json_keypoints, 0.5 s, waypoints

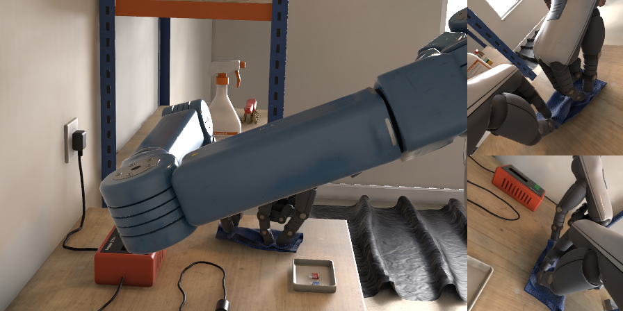R 616 73 24, 11 9 -99, 76 63 15, 0, tips 21 63 176, 22 88 178, 9 62 106, -14 57 94, -30 56 85. L 702 137 49, 2 -7 -100, -34 94 -7, 0, tips 22 -57 175, 23 -79 176, 9 -64 89, -14 -61 80, -32 -60 73. Camera -475 1171 589, 73 -64 -24, -66 -75 3
{"right": {"points": [602.1, 62.2, 142.5, 608.1, 66.8, 22.3, 623.3, 79.4, 25.2], "thumb": [21.2, 63.1, 175.6], "index": [22.0, 87.5, 178.3], "middle": [8.5, 61.6, 105.7], "ring": [-14.5, 57.1, 93.8], "little": [-30.2, 55.6, 84.6]}, "left": {"points": [699.0, 144.8, 168.8, 698.2, 146.2, 48.3, 704.9, 127.5, 49.7], "thumb": [21.5, -56.9, 175.2], "index": [23.1, -78.7, 176.5], "middle": [9.4, -64.3, 89.3], "ring": [-14.4, -61.0, 79.9], "little": [-31.6, -59.5, 72.7]}}

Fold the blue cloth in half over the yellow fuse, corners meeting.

{"right": {"points": [603.2, 62.2, 137.8, 609.0, 66.7, 17.6, 624.3, 79.3, 20.5], "thumb": [21.3, 59.3, 176.9], "index": [23.3, 75.7, 178.0], "middle": [8.4, 61.7, 105.9], "ring": [-14.5, 57.0, 93.7], "little": [-29.6, 55.6, 84.6]}, "left": {"points": [700.3, 145.5, 167.6, 699.3, 146.9, 47.2, 706.1, 128.1, 48.6], "thumb": [22.2, -66.2, 171.9], "index": [24.2, -69.4, 173.2], "middle": [9.3, -64.4, 89.4], "ring": [-14.6, -61.3, 79.5], "little": [-31.0, -59.5, 72.8]}}
